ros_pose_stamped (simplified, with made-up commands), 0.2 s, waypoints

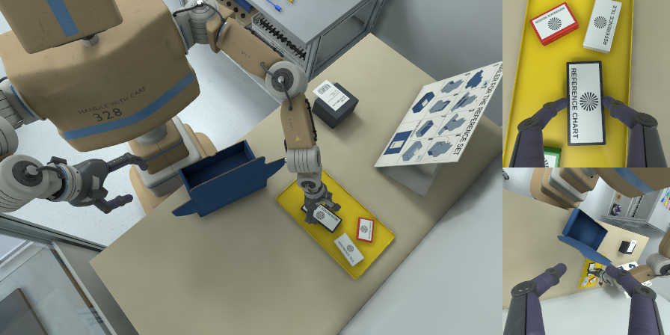R 377 -59 1229, -7 48 -87, -40 79 47, 60, tips 0 -39 146, 0 38 147. L 591 361 826, 35 13 -93, 34 -94 0, 52, tips 0 33 146, 0 -35 146. Base. Camera 693 50 1860, -32 18 -93, 51 86 -1
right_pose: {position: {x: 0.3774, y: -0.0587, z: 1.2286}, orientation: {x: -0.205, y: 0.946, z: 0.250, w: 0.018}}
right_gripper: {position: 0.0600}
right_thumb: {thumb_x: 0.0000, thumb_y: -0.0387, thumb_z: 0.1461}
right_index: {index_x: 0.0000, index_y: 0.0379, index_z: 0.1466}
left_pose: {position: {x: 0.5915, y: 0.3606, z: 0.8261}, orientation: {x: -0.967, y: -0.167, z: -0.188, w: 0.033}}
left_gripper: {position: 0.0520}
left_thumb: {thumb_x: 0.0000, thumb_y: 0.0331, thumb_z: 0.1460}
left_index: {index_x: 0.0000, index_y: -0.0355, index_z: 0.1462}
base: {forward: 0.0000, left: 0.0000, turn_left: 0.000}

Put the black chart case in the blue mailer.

right_pose: {position: {x: 0.3773, y: -0.0588, z: 1.2287}, orientation: {x: -0.201, y: 0.948, z: 0.247, w: 0.022}}
right_gripper: {position: 0.0599}
right_thumb: {thumb_x: 0.0000, thumb_y: -0.0392, thumb_z: 0.1459}
right_index: {index_x: 0.0000, index_y: 0.0386, index_z: 0.1465}
left_pose: {position: {x: 0.5526, y: 0.3640, z: 0.9025}, orientation: {x: -0.966, y: -0.213, z: -0.147, w: 0.005}}
left_gripper: {position: 0.0371}
left_thumb: {thumb_x: 0.0000, thumb_y: 0.0156, thumb_z: 0.1419}
left_index: {index_x: 0.0000, index_y: -0.0096, index_z: 0.1402}
base: {forward: 0.0006, left: -0.0002, turn_left: 0.000}
